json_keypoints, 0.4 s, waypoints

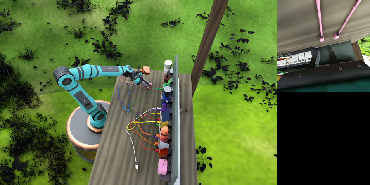R 481 249 877, 84 -1 -55, 1 100 0, 28. Base. Camera 662 -924 2198, -14 62 -77, 97 23 2
{"arm": {"points": [380.6, 250.2, 942.9, 481.0, 225.3, 877.5, 481.3, 273.2, 877.3]}, "base": [0.0, 0.0, 0.000]}

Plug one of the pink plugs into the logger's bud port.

{"arm": {"points": [383.3, 273.1, 899.7, 477.2, 228.8, 834.9, 487.1, 275.6, 834.9]}}
